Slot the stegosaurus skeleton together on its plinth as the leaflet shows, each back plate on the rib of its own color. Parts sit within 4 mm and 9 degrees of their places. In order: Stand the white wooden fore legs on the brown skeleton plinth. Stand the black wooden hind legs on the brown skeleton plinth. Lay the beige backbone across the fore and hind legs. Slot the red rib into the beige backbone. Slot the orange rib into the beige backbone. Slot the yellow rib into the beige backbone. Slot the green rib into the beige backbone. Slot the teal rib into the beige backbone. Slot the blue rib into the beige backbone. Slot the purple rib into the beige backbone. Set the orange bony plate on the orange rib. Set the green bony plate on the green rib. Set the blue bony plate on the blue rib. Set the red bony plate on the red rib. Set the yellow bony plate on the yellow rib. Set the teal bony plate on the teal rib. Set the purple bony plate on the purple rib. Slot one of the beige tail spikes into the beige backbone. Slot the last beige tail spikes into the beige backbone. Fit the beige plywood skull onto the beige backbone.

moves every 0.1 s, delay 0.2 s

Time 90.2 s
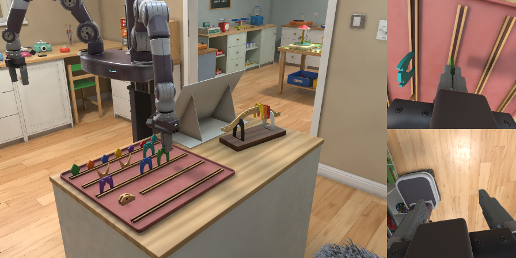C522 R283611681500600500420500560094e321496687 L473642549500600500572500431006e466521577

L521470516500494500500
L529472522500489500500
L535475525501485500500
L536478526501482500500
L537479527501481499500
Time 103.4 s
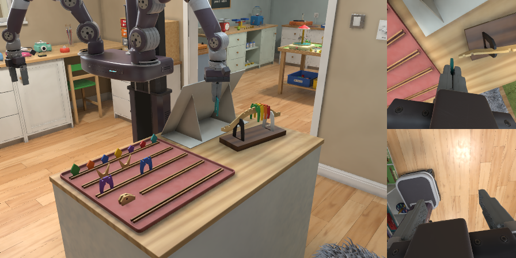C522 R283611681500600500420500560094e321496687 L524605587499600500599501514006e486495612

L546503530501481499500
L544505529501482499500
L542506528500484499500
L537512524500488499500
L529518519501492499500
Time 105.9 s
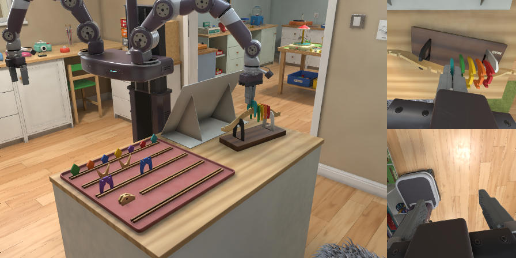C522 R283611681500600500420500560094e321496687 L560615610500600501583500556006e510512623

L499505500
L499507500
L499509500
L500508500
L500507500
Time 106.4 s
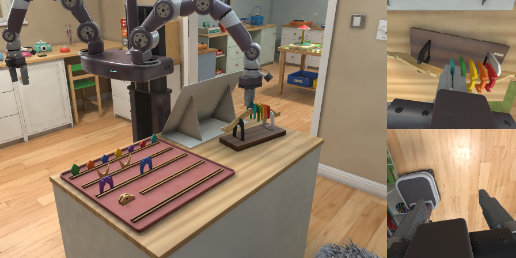C522 R283611681500600500420500560094e321496687 L560619610500600501583500556006e511514623

L499504500
L499501500
hold
hold
L499501500500500500510
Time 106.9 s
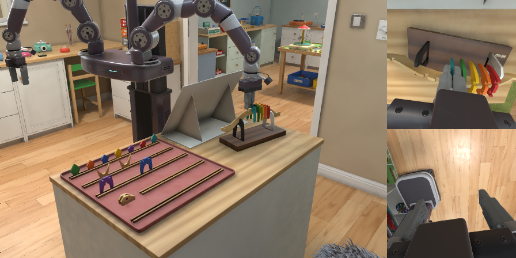C522 R283611681500600500420500560094e321496687 L560622610500600501583500556006e512516623

L499501500500500500508
hold
hold
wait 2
L500497500
L500489500
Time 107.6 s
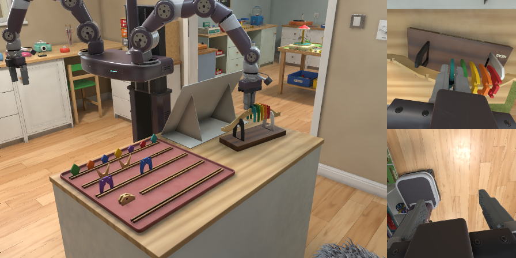C522 R283611681500600500420500560094e321496687 L560622610500600501583500556014e512517623

L499481500
L493479496
L486481490500501500500
L475489481500505500500
L465498474500510501500
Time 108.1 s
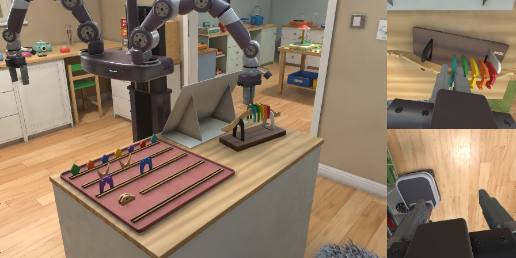C522 R283611681500600500420500560094e321496687 L558615609501600500583499556014e510512623

L461503470500514501500
L459506469500516501500
L458508469499518501500
L458508469499518500500
L458508469500518500500
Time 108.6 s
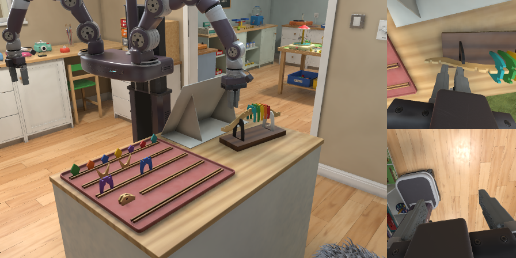C522 R283611681500600500420500560094e321496687 L538615594500600501594499535014e500505615

L459508469500518501500
L459508469499518501500
L459508469499518501500
L459508469499517501500
L458508468499518501500
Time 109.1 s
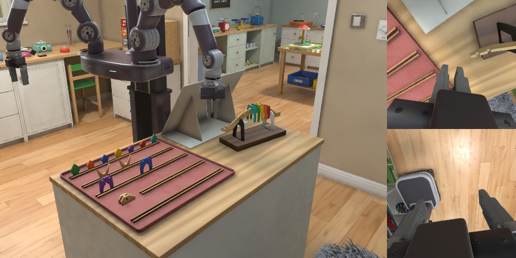C522 R283611681500600500420500560094e321496687 L515620576501600500600499501014e489504603

L459508469499518501500
L460508469500517501500
L459508469500518501500
L459508469499518501500
L459507468499518501500
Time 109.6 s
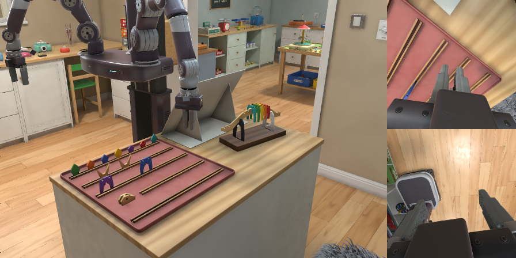C522 R283611681500600500420500560094e321496687 L492624559501600501595499468014e477507590

L459508469499518501500
L460509470499517501500
L461509470499516501500
L465511473499512501500
L471513477499508501500
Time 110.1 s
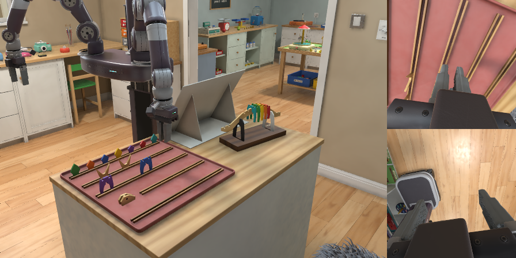C522 R283611681500600500420500560094e321496687 L469629542501600501579500439014e463513579

L481514485
L491512493
L497507498499501501500
hold
hold
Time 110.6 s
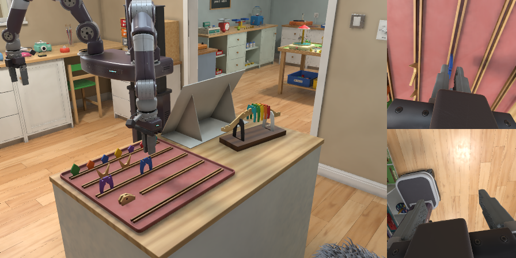C522 R283611681500600500420500560094e321496687 L458636533500600500572500431014e455521572

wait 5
L501499501
hold
hold
L500505501
L500511502499500499500
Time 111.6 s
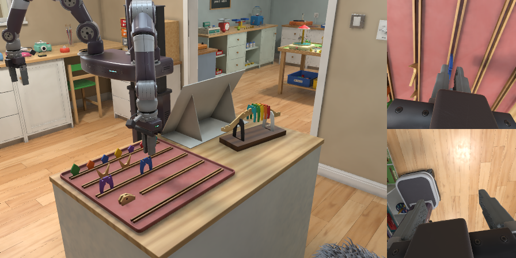C522 R283611681500600500420500560094e321496687 L458636533500600500572500431014e455521572

L500513502
L500513501
L501511501
L501509501
hold
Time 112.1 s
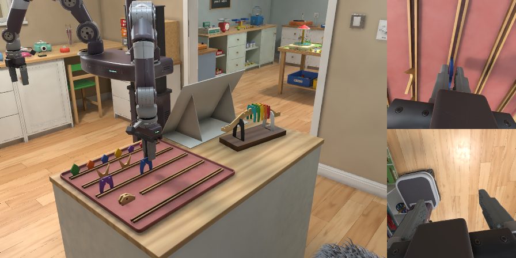C522 R283611681500600500420500560094e321496687 L458643534501600499572499431014e455526570

hold
L500499501
hold
L500499501500500500486
hold
hold
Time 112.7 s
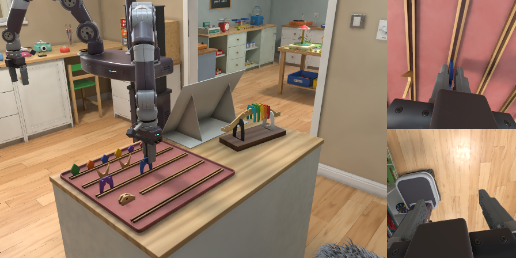C522 R283611681500600500420500560094e321496687 L458645534501600499572499431014e455528570

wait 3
L501498501
L501488501
L502477502500499500500
L510469508500496500500
L520467516500493500500
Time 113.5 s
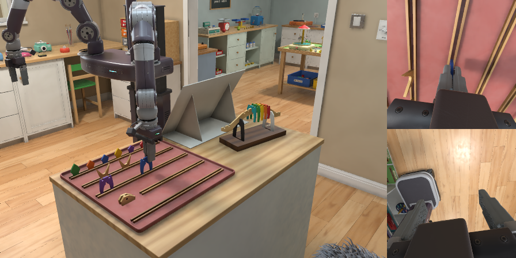C522 R283611681500600500420500560094e321496687 L458643534501600499572499431006e455526571

L530473524501489500500
L537481529501485500500
L540487531501483500500
L541490532501482500500
L542491533501481500500
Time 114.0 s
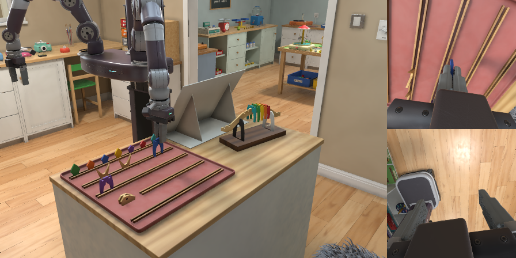C522 R283611681500600500420500560094e321496687 L471628543500600498583499444006e462512580

L542492534501481499500
L541492534501482499500
L542491533501482500500
L542491532501482500500
L542491533501481499500
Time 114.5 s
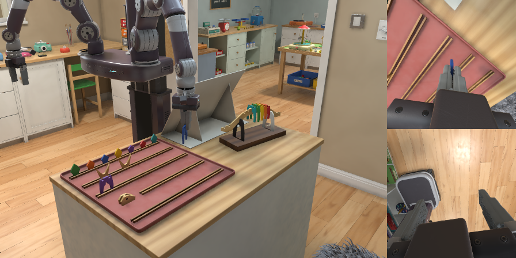C522 R283611681500600500420500560094e321496687 L494623561500600499597500475006e477506591

L542491533501481499500
L542491533501482499500
L542491533501482499500
L542491533500481499500
L541492532501482500500
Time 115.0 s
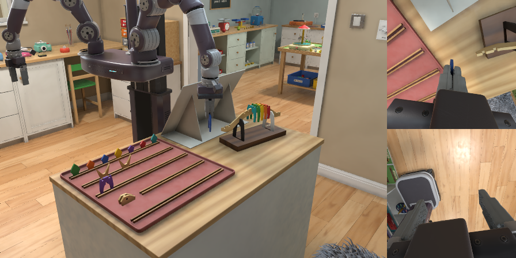C522 R283611681500600500420500560094e321496687 L517618578500600499599500510006e489503604

L542492532501482500500
L542492532501482499500
L541493531501483499500
L538496530500487499500
L532500526500491499500
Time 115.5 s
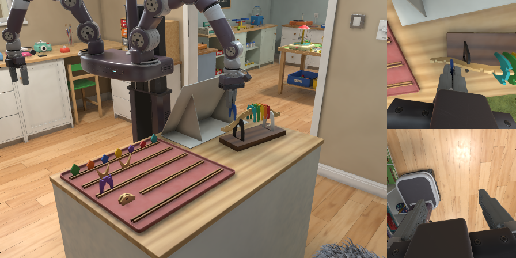C522 R283611681500600500420500560094e321496687 L540614596500600500590501544006e500504615

L522505518
L513509509501498500500
L505507503
L501502501500500499500
hold
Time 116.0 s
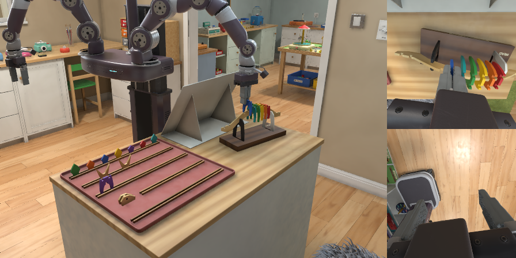C522 R283611681500600500420500560094e321496687 L555615607499600500582501557006e508510622

hold
hold
hold
hold
hold
hold
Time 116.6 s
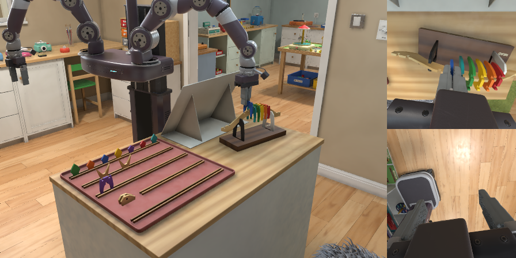C522 R283611681500600500420500560094e321496687 L556616607500600500582500557006e508510622

hold
hold
L499499500
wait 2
L499503500
L499506499
L500506499
L500505500500500499500
L500506500
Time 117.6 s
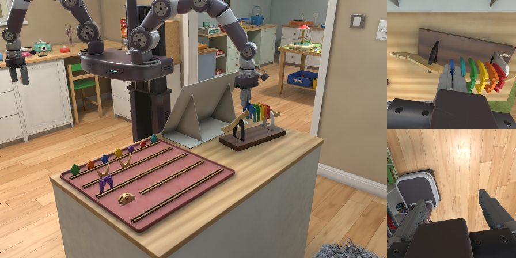C522 R283611681500600500420500560094e321496687 L555618607500600500582500557006e508511622

L499508500
L500508500
L500508500
hold
L499501501
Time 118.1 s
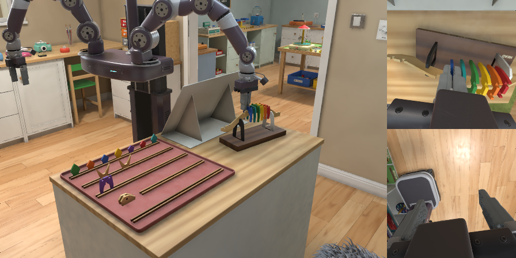C522 R283611681500600500420500560094e321496687 L556622607501600500582499557006e510514621

hold
L499501500
L499501500500500501510
L499501500500500501508
hold
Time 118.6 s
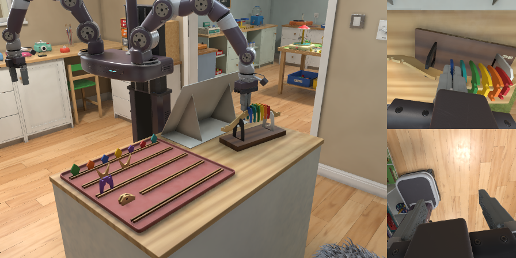C522 R283611681500600500420500560094e321496687 L556622607501600500582499557008e510514621

hold
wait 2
L499498500
L500489500
L499480499
L494478496
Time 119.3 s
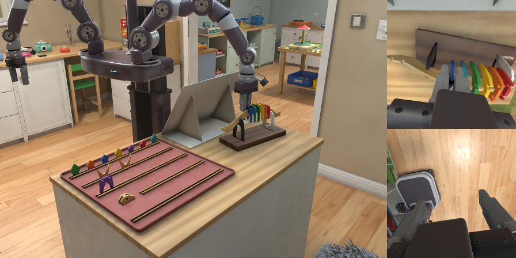C522 R283611681500600500420500560094e321496687 L555622607500600500582500557014e510515621

L487481490500501500500
L476489480500504500500
L466497472500506500500
L461502468500510500500
L460505467500513501500
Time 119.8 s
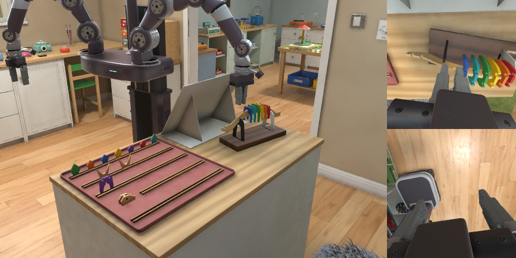C522 R283611681500600500420500560094e321496687 L548614600501600500585499553014e504507619

L459506467500513501500
L459506467500514501500
L460506467500514500500
L460507467499514500500
L460506467499514501500
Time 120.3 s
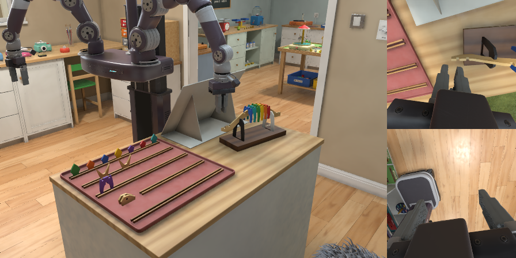C522 R283611681500600500420500560094e321496687 L525616582501600501595499531014e493503608

L460506467499514501500
L460507467499514501500
L460507466500514501500
L460506467500514501500
L460506467499514501500
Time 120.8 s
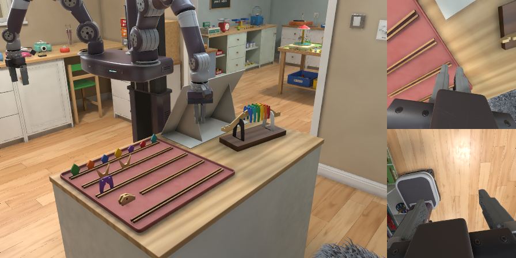C522 R283611681500600500420500560094e321496687 L503620564501600500600499505014e482504595

L460506466499514501500
L460507466499514501500
L460507466499514501500
L460506467499514501500
L460506467499515501500
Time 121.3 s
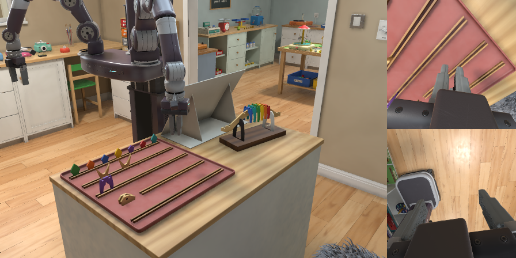C522 R283611681500600500420500560094e321496687 L480624545501600501598499478014e469509583

L461506467499514501500
L461506466499514501500
L460506466499515501500
L460507466499514501500
L460507466499514501500
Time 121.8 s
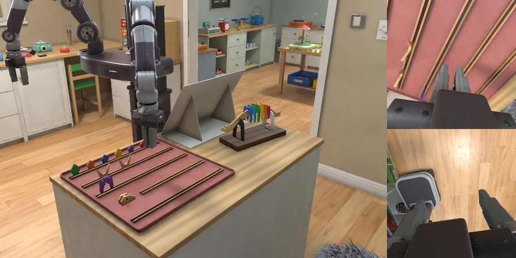C522 R283611681500600500420500560094e321496687 L457628527501600500588500453014e455517573

L461507467499513501500
L463507468499511500500
L467509472499508500500
L472512476499505501500
L481514484499503501500
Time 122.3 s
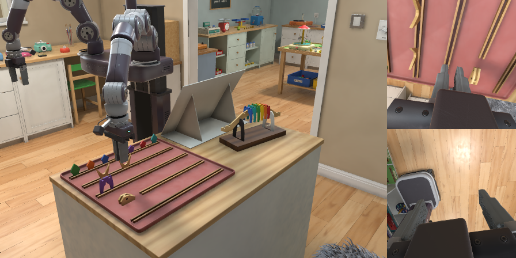C522 R283611681500600500420500560094e321496687 L436632509501600501575500434014e442532565

L491513492
L498507497
L500502500
hold
hold
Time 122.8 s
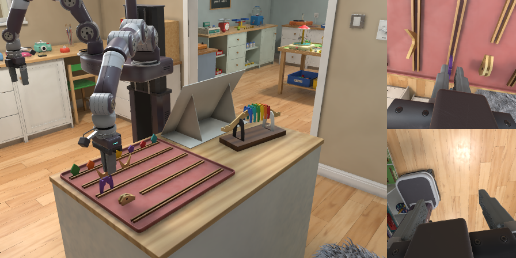C522 R283611681500600500420500560094e321496687 L428637503500600500572500431014e437545562

hold
hold
L501499501
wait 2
L501504502
L500509503
L500512503
L500513502
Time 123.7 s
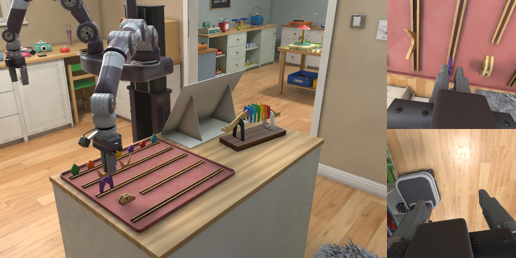C522 R283611681500600500420500560094e321496687 L429638503500600500572500431014e437545562

L501511500499500500500
L501508500
L500504501
hold
hold
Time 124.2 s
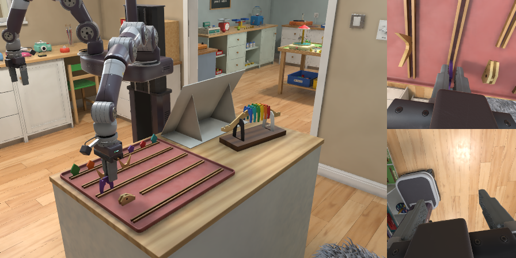C522 R283611681500600500420500560094e321496687 L429645503500600499572499431014e437550561

hold
L501499501500500500486
hold
hold
hold
hold
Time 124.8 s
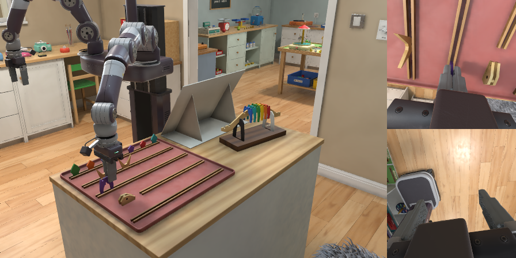C522 R283611681500600500420500560094e321496687 L429645503500600499572499431005e437551561

hold
L500494501
L500485501
L506479506500501500500
L516476513500502500500
L527478520500505500500
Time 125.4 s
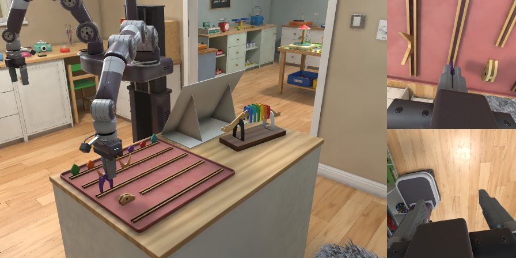C522 R283611681500600500420500560094e321496687 L429641504500600499572499431006e437548562

L535483526501510500500
L539487530501513500500
L540489531501516500500
L540491531501517500500
L540491531501518499500
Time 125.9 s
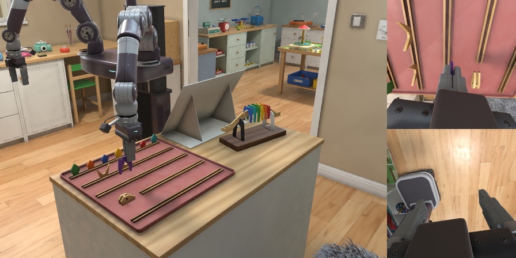C522 R283611681500600500420500560094e321496687 L446632516500600498559499419006e446528566

L541491531501518499500
L541491531501518500500
L540490530501518500500
L540490530501518499500
L540491531501518499500
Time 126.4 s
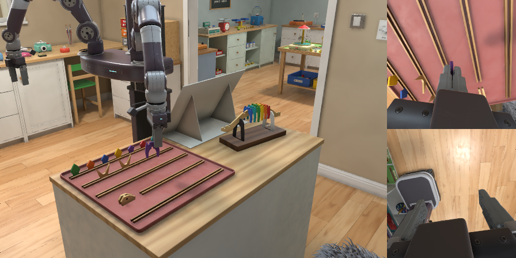C522 R283611681500600500420500560094e321496687 L468627532499600499529499404006e459517574

L540491531501518500500
L540491531501517500500
L541491531500518500500
L540491530500518499500
L541491530501518499500
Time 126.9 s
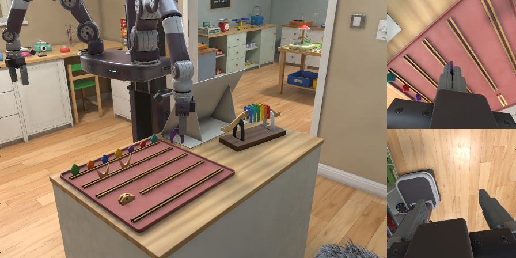C522 R283611681500600500420500560094e321496687 L490623548499600499495499400006e473509584

L540491530501517499500
L541491531501518500500
L540491530501518500500
L540491530500518499500
L541491530500518499500
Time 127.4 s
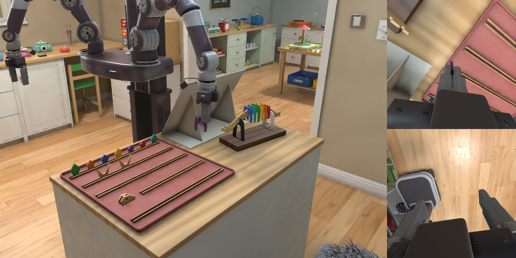C522 R283611681500600500420500560094e321496687 L513618564499600499462499408006e485506595

L541491530501518499500
L540491530501517499500
L540491530500517499500
L541492530500517499500
L540494530501516499500
